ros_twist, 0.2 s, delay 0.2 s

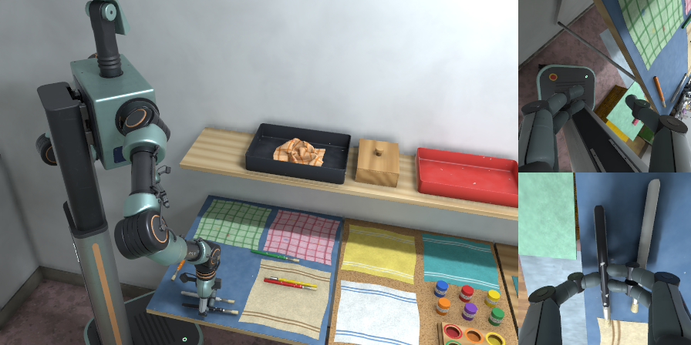R 136 -428 795, -4 -3 -100, 62 78 -5, 7, tips 0 -13 129, 12 11 130, -12 11 130. L 186 92 834, 14 -54 -83, 1 -84 55, 59, tips 0 39 146, 12 -38 146, -12 -38 146. Base. Camera -216 -1330 1975, 42 71 -56, 87 -49 2

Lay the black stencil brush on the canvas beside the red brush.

right_twist: {linear: {x: 0.108, y: -0.011, z: 0.035}, angular: {x: -0.08, y: 0.05, z: 0.00}}
right_gripper: {position: 0.000}
right_thumb: {thumb_x: 0.000, thumb_y: 0.005, thumb_z: 0.000}
right_index: {index_x: 0.000, index_y: 0.000, index_z: 0.000}
right_middle: {middle_x: 0.000, middle_y: 0.000, middle_z: 0.000}
left_twist: {linear: {x: 0.000, y: 0.000, z: 0.000}, angular: {x: 0.00, y: 0.00, z: 0.00}}
left_gripper: {position: 0.059}
left_thumb: {thumb_x: 0.000, thumb_y: 0.000, thumb_z: 0.000}
left_index: {index_x: 0.000, index_y: 0.000, index_z: 0.000}
left_middle: {middle_x: 0.000, middle_y: 0.000, middle_z: 0.000}
cmd_vel: {linear: {x: 0.000, y: 0.000}, angular: {z: 0.00}}
